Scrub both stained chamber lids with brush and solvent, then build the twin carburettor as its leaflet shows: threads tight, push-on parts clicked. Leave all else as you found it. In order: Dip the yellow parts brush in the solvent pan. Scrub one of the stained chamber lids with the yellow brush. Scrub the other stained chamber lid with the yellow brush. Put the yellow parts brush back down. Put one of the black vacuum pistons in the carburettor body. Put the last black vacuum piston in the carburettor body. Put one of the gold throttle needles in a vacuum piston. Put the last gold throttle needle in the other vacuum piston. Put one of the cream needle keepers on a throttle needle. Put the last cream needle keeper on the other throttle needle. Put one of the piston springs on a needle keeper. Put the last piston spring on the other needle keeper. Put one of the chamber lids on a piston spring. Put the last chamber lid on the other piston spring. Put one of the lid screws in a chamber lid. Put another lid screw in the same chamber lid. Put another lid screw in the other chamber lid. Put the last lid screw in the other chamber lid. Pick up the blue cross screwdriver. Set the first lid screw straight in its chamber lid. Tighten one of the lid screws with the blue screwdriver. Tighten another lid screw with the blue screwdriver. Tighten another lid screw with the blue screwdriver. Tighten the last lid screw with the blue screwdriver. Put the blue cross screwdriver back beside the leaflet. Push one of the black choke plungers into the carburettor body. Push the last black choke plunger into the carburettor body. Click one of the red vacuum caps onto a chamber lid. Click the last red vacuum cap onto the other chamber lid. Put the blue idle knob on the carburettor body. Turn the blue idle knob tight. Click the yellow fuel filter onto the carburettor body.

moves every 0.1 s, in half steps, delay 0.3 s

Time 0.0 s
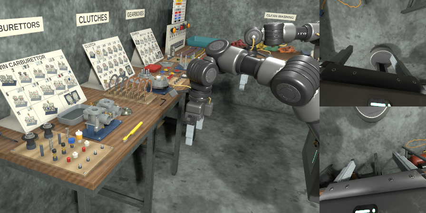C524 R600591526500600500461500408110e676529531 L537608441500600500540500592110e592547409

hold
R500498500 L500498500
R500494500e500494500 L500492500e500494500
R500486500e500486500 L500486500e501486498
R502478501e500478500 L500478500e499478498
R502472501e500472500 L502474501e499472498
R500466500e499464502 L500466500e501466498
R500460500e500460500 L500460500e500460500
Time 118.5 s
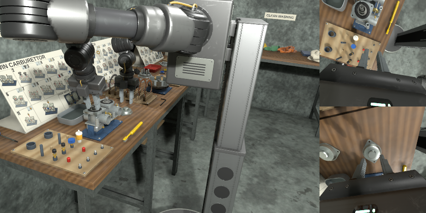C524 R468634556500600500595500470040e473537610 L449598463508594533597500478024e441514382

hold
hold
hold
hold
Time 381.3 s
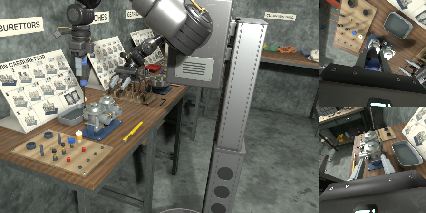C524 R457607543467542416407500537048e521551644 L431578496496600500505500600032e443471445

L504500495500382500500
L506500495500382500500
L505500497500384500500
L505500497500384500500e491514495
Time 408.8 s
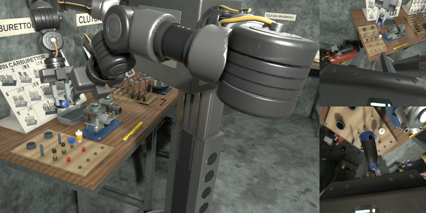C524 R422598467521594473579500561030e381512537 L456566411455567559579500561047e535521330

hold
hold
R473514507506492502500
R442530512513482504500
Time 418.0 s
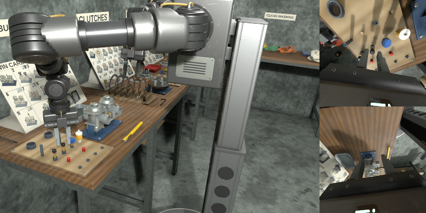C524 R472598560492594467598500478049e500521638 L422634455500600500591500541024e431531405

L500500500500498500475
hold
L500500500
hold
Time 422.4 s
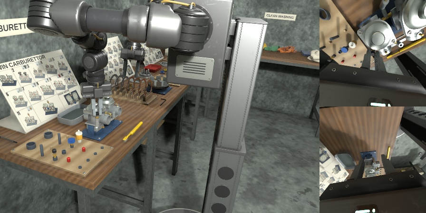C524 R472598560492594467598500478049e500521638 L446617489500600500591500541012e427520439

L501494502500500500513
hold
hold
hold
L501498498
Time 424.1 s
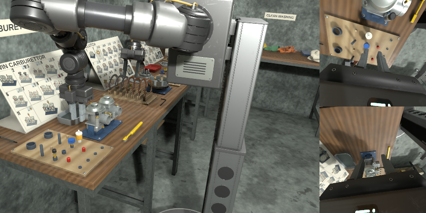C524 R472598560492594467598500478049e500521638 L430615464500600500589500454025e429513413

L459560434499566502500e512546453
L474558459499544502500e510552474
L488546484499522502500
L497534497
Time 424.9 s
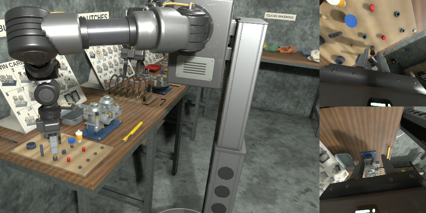C524 R472598560492594467598500478049e500521638 L418634445500600500541500409025e433528398

hold
hold
hold
hold
L500500500500500500475
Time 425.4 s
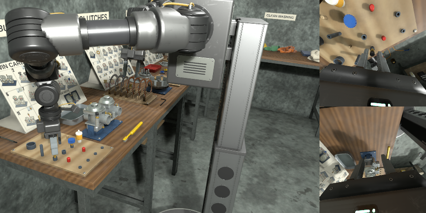C524 R472598560492594467598500478049e500521638 L418634445500600500541500409025e433528398

hold
hold
hold
L501496502
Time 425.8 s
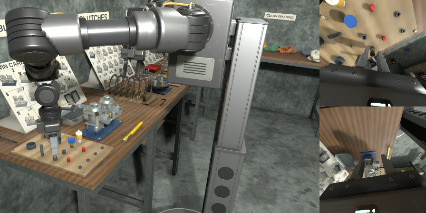C524 R472598560492594467598500478049e500521638 L418634445500600500541500409013e433528399

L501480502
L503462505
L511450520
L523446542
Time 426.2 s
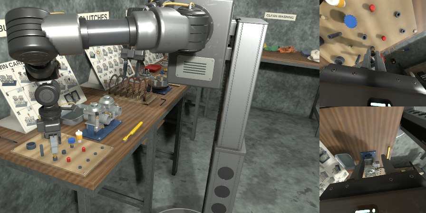C524 R472598560492594467598500478049e500521638 L418632445500600500541500409012e433527398

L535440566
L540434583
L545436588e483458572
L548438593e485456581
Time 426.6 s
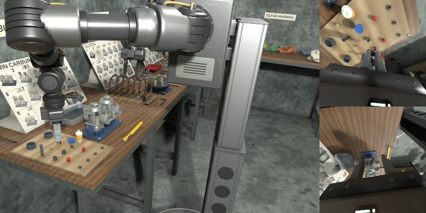C524 R472598560492594467598500478049e500521638 L423621453500600500541500409012e432520402

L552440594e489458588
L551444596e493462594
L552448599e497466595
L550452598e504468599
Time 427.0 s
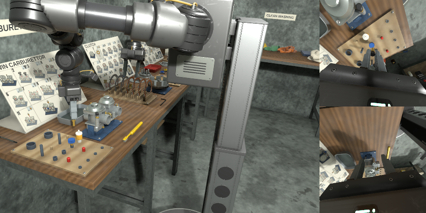C524 R472598560492594467598500478049e500521638 L432608472500600500541500409012e429511419

L552458601e509468598
L553462603e522454611
L555472604e529456613
L555482604e531476607
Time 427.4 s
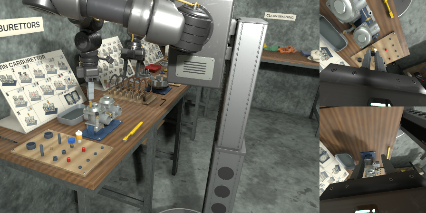C524 R472598560492594467598500478049e500521638 L443597494500600500541500409012e429504440

L552502601e529508600
L546524591e529524594
L536550571e523542578
L523566549e515550554
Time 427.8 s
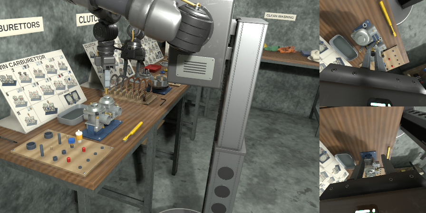C524 R472598560492594467598500478049e500521638 L455594515500600499541499409012e436499464

L512566524e506552531
L506554508e500552515
L500536500502500501500e497540503
L501524498
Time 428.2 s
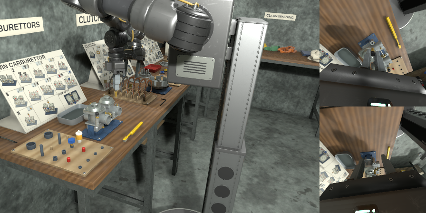C524 R472598560492594467598500478049e500521638 L461606527500600499541499409012e440509477

L501522498
L500528500
L500518500
L500508500
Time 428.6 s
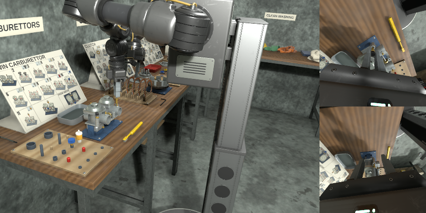C524 R472598560492594467598500478049e500521638 L461612527500600500541500409012e439515477

hold
hold
L500506500
L500514500
L500518500
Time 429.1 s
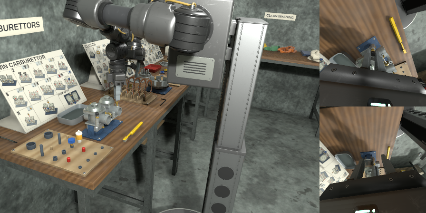C524 R472598560492594467598500478049e500521638 L461615527500600500541500409012e439517477

L500516500
L500514500
hold
hold
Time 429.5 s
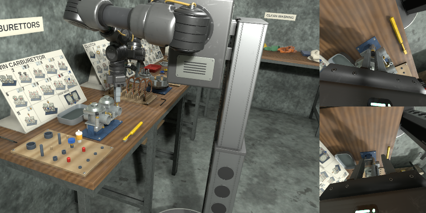C524 R472598560492594467598500478049e500521638 L461617527500600500541500409012e439519478

L500504500
L500496500
L500494500
hold
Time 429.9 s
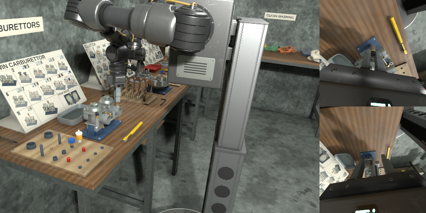C524 R472598560492594467598500478049e500521638 L461617527500600500541500409012e439519478

hold
L500492500500500500514
hold
hold
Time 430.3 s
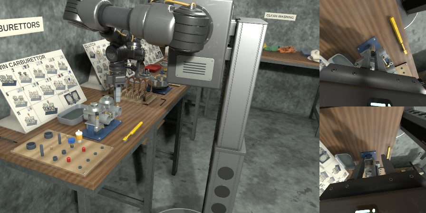C524 R472598560492594467598500478049e500521638 L461617527500600500541500409012e439519478

L500494500
L501496498
L499480498
L498458493
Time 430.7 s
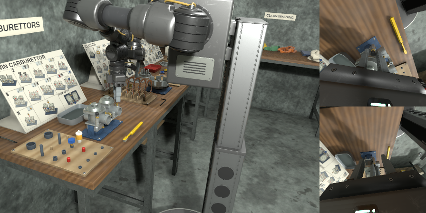C524 R472598560492594467598500478049e500521638 L461616527500600500541500409026e439518478

L492448477500502500500
L486450456500506500500
L477464431500508500500
L468480409500508500500e470472416
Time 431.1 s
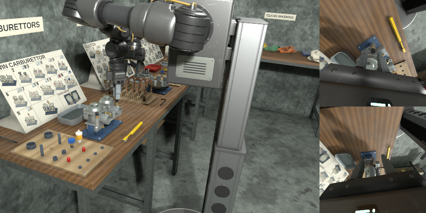C524 R472598560492594467598500478049e500521638 L460610526500600500541500409026e438513475

L461500397500510500500
L461512393500510500500
L461524391499510498500
L461528393498510499500
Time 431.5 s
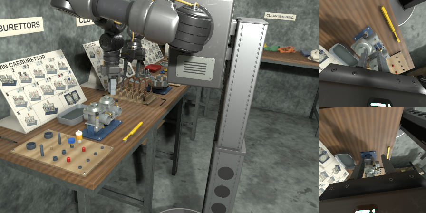C524 R472598560492594467598500478049e500521639 L455604511499600501535501406026e432507458

L462534395500508500500e490518399
L463538398500508500500
L464542396500508500500
L463546398500508500500
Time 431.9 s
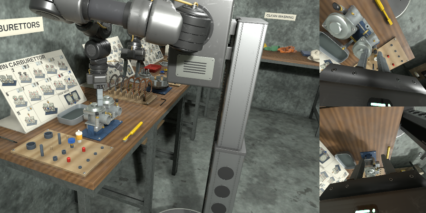C524 R472598560492594467598500478049e500521638 L446609488500600500528500404026e428511435

L463548399500508500500
L464552402498508499500e517530407
Re500498500 L468554409499508502500e519528422
Re499498502 L470554416499508502500e522538423
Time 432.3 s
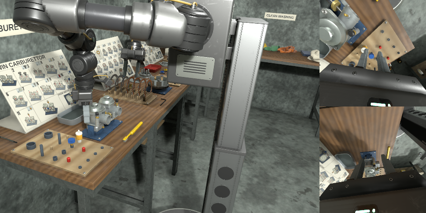C524 R472598560492594467598500478049e500521638 L438618466500600501523501403026e429518412

L477546437499506502500e522544440
L487536461500504500500e516536461
L495520482e508518481
Le503508497
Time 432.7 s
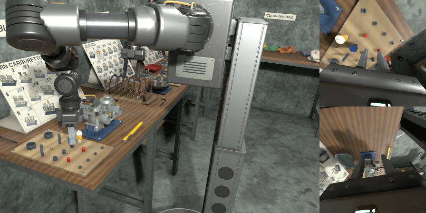C524 R472598560492594467598500478049e500521638 L432629448500600500517500401026e434525397

L499498502
hold
L502506501
L501516498
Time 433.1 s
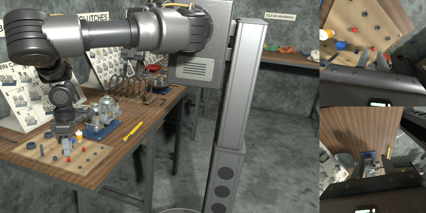C524 R472598560492594467598500478049e500520638 L430633444500600500516500401026e435528394

L499530498
L499534498
L500530500
L500518500
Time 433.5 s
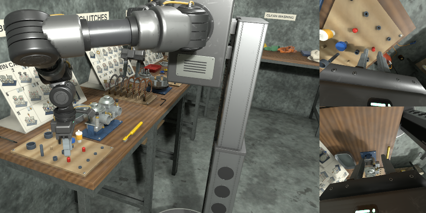C524 R472598560492594467598500478049e500521638 L430635444500600500516500401026e435530395

hold
hold
hold
L500500500500500500474
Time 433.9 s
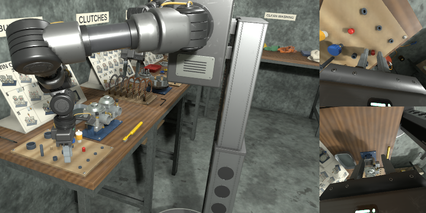C524 R472598560492594467598500478049e500520638 L430640444500600500516500401026e435533396

hold
hold
hold
hold
hold
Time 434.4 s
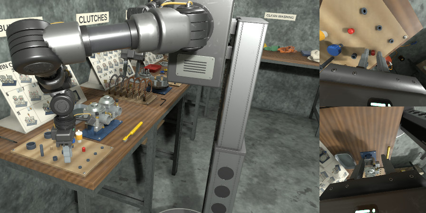C524 R472598560492594467598500478049e500521638 L430640444500600500516500401011e435533396

L503488505500502500500
L507468512500506500500
L515446534500512500500
L527432558500518500500
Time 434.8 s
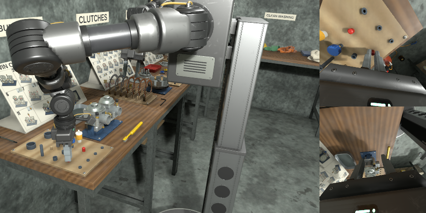C524 R472598560492594467598500478049e500521638 L430640444500600500515500401010e435533396

L535426579498524499500e472448573
L541430589498526499500e474448590
L545436596498526499500e477456600
L546440599500526500500e484458604
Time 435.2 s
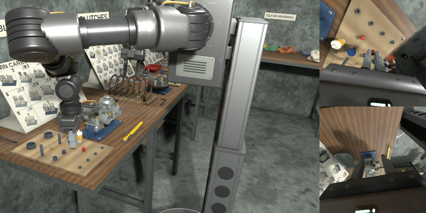C524 R472598560492594467598500478049e500521638 L435627455500600501503501400010e431524404

L547446601501528498500e489460607
L549454604501530498500e497466612
L545468596500528500500e505478612
L541486587500526500500e508490600
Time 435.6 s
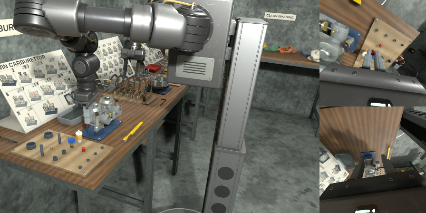C524 R472598560492594467598500478049e500521638 L445614476500600500483500401010e428515426

L529504565500518500500
L515520534500510500500
L505524510
L500522500
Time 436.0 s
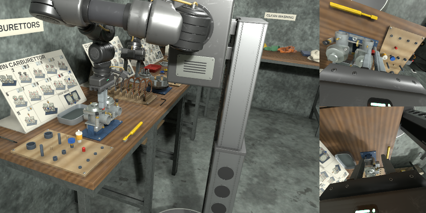C524 R472598560492594467598500478049e500521638 L453610494500600499466499406010e429513446

L499518498
L500516500
L502512501
hold
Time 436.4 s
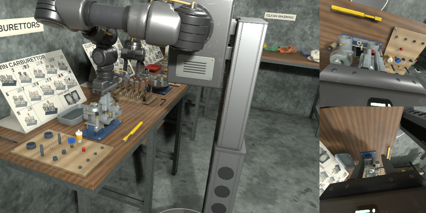C524 R472598560492594467598500478049e500521638 L454615495500600500464500407010e429517449

hold
hold
hold
hold
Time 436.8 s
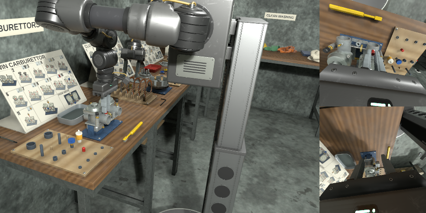C524 R472598560492594467598500478049e500521638 L454616495499600500464499407010e429518449

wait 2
L502508499
L502516499
L502514499
L502512499501500498500
hold
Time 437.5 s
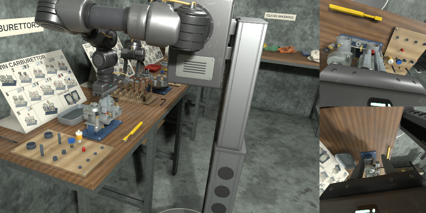C524 R472598560492594467598500478049e500521638 L454617495499600500464500407010e429519449

hold
L502504499
L502498499
L502496499
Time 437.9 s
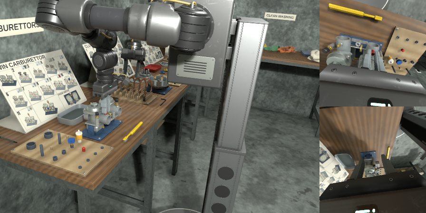C524 R472598560492594467598500478049e500521638 L454617495499600500464500407010e429519448

hold
hold
L502496499500500500515
hold
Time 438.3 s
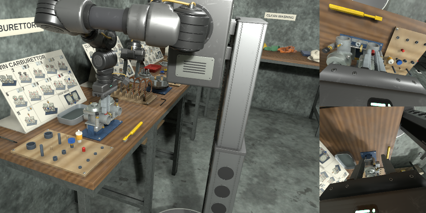C524 R472598560492594467598500478049e500521638 L454617495500600500464500407010e429519448

hold
hold
L500496500
L499482498500498500500
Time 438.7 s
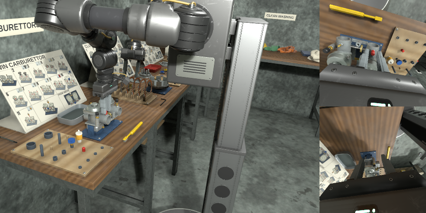C524 R472598560492594467598500478049e500521638 L454616495500600500464500407025e429518448

L496468493500496500500
L488470476500488500500
L482484453500478500500
L469504428500468500500
